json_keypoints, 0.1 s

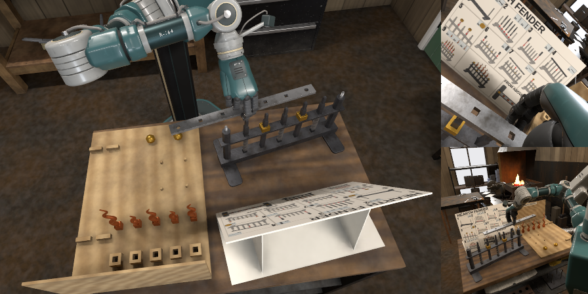R 492 -198 239, 0 0 -100, 89 -45 0, 22, tips 15 28 124, 23 66 125, 6 65 126, -10 43 56, -22 42 51. Base. Camera 799 -569 823, -39 36 -85, 72 70 -4
{"arm": {"points": [491.7, -198.1, 359.3, 472.7, -188.5, 239.3, 510.6, -207.5, 239.3], "thumb": [14.6, 28.1, 124.0], "index": [23.2, 65.5, 125.3], "middle": [5.6, 65.4, 125.8], "ring": [-10.0, 42.9, 55.9], "little": [-22.0, 42.1, 51.0]}, "base": [0.0, 0.0, 0.000]}

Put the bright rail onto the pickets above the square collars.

{"arm": {"points": [519.7, -150.0, 359.7, 508.5, -143.6, 239.6, 532.9, -156.2, 239.8], "thumb": [15.9, 52.2, 115.2], "index": [22.0, 53.2, 121.6], "middle": [5.3, 51.9, 120.3], "ring": [-10.3, 42.3, 56.2], "little": [-21.6, 42.1, 50.9]}}
